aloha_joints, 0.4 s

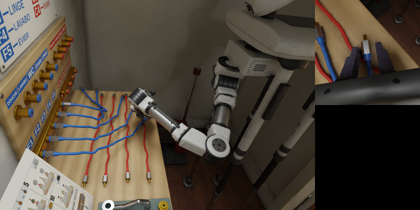R joints -70 74 87 120 -109 -90 70, 593 -30 38, -28 -47 -83, -86 51 0, 29. Torso joints 643. Camera 737 754 709, -19 -78 -60, -98 15 12
[-1.228, 1.292, 1.514, 2.087, -1.906, -1.563, 1.220, 0.27, 0.643]

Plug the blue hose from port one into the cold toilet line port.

[-1.212, 1.275, 1.568, 2.082, -1.868, -1.543, 1.259, 0.00, 0.642]
